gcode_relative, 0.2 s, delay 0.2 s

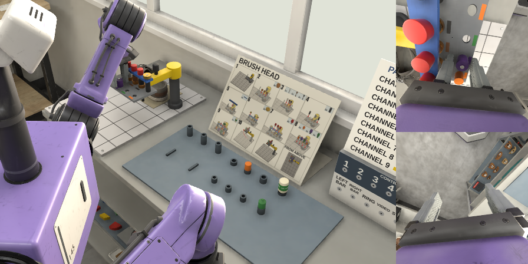R 380 -188 334, 0 0 -100, 0 100 0, 94. L 80 719 211, 0 1 -100, -72 -70 -1, 36. Base. Camera 398 -591 1001, -3 79 -61, 100 3 0

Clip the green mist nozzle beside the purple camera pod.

T2 G91 G1 X-0.4 Y-0.3 Z15.4
